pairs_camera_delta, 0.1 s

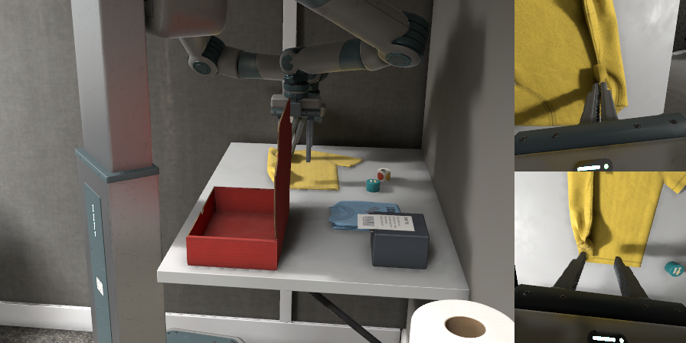R 103 -40 1789, 0 95 32, 99 4 -12, 60. L 99 -65 2008, -26 87 42, -96 -29 3, 4. Base. Camera 634, 0 -94 -33

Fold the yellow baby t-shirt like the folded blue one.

R: position x=-19 y=+3 z=+7 rotation rx=+0.5 ry=+0.0 rz=+0.0 | L: position x=+0 y=+0 z=+0 grip=+2 | base forward=+0 left=+0 turn_left=+0.0
